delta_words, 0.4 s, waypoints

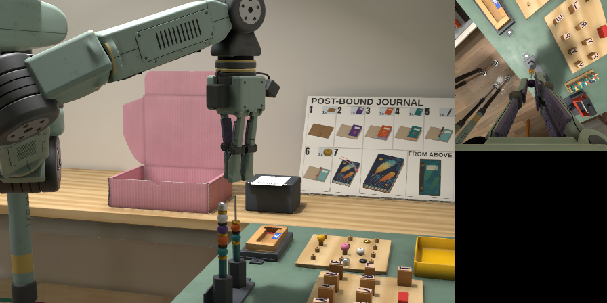R 13 171 987, 0 100 0, 63 0 -78, 12. Camera 369, 0 14 99, 100 0 0

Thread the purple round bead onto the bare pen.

R left 1 down 3 near 1 tipaway 0 close 5
